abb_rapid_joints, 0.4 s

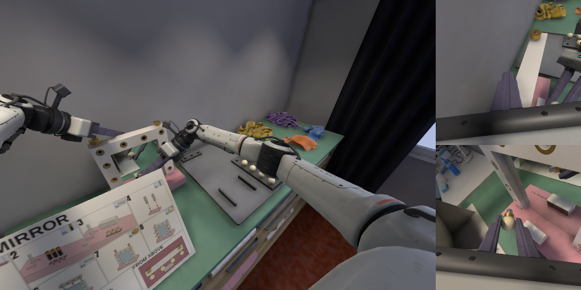R joints 74 19 -70 46 -62 65 -30, 643 -17 156, 10 79 -61, 71 -48 -51, 30. L joints 105 -19 129 35 105 64 -77, 763 26 290, 48 -63 -61, -79 -61 0, 0. Torso joints 396. Base. Head -30 33. Camera 146 -45 566, 73 -42 -54, -50 -87 0
T_ROB_R: MoveAbsJ [73.6,19.5,-70.0,46.3,-62.4,65.3,-30.1], vmax, fine, tool0;
T_ROB_R: g_MoveTo 29.6;
T_ROB_L: MoveAbsJ [105.2,-18.6,128.9,34.8,104.8,64.2,-76.9], vmax, fine, tool0;
T_ROB_L: g_MoveTo 0.0;
Set_torso [396.4];
Set_base [0.0,0.0,0.0];
Set_head [-30.0,33.1];

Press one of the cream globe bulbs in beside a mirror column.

T_ROB_R: MoveAbsJ [67.3,17.8,-68.3,48.4,-59.0,56.4,-18.3], vmax, fine, tool0;
T_ROB_R: g_MoveTo 19.8;
T_ROB_L: MoveAbsJ [104.5,-18.6,129.0,34.9,104.4,64.2,-77.1], vmax, fine, tool0;
